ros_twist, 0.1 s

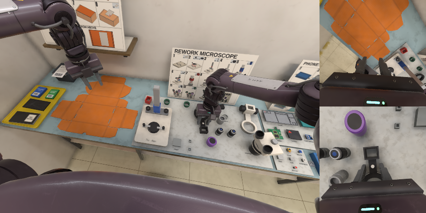R 505 -167 24, -17 -2 -98, -8 100 0, 40. L 476 351 264, 0 0 -100, 66 -76 0, 36. Base. Camera 128 13 672, 56 9 -82, 16 -99 0

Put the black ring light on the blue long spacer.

right_twist: {linear: {x: 0.000, y: 0.000, z: 0.000}, angular: {x: 0.00, y: 0.00, z: 0.00}}
right_gripper: {position: 0.010}
left_twist: {linear: {x: 0.000, y: 0.000, z: 0.000}, angular: {x: 0.00, y: 0.00, z: 0.00}}
left_gripper: {position: 0.036}
cmd_vel: {linear: {x: 0.000, y: 0.000}, angular: {z: 0.00}}
